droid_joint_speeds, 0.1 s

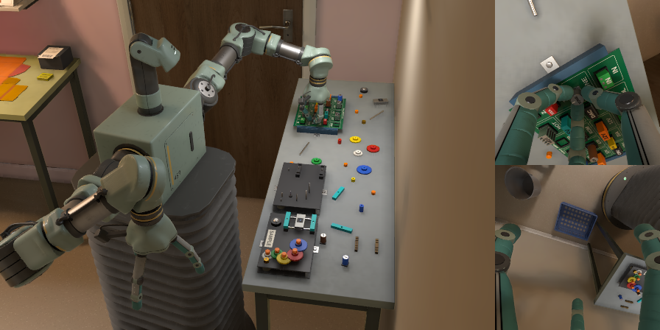R joints 170 77 -131 113 -134 163 54, 285 -443 321, 0 0 -100, 0 100 0, 142, tips 0 -82 147, 71 41 147, -71 41 147. L joints 46 99 -62 92 -115 94 157, 279 650 43, -7 3 -100, -98 -19 6, 12, tips 0 14 146, 12 -7 146, -12 -7 146. Torso joints 344. Base. Camera 788 -1107 1164, -33 74 -59, 92 38 -4

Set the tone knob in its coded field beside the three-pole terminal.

[0.00, 0.00, 0.00, 0.00, 0.00, 0.00, 0.00, 0.00, 0.000, 0.000, 0.000, 0.000, 0.000, 0.000, 0.000, 0.000, 0.000, -0.01, -0.01, -0.03, -0.01, 0.01, -0.05, 0.02, 1.00, 0.000, 0.000, 0.000, 0.000, 0.000, 0.000, -0.013, -0.002, 0.004, 0.000, 0.000, 0.000, 0.00]
